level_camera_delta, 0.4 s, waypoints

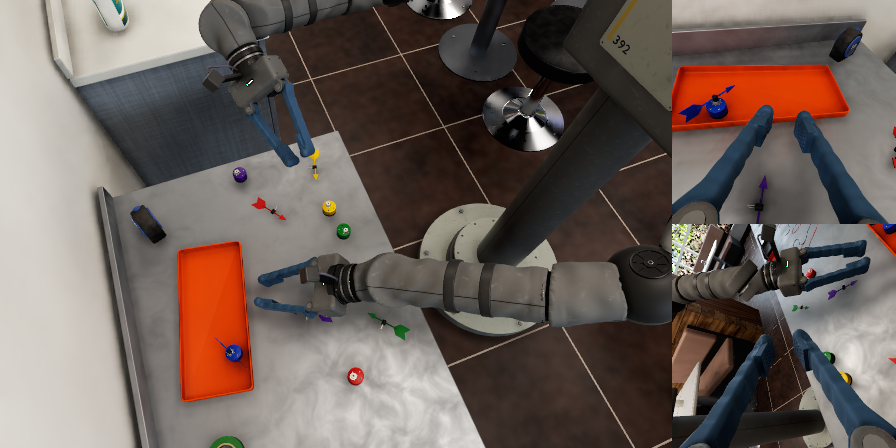R -58 655 451, 49 44 -76, -74 66 -9, 22. L -118 802 246, -86 51 7, 9 1 100, 26. Camera 884, 1 90 43, 100 -1 0

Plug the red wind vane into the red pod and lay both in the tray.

R500500500 L506523670499549496500
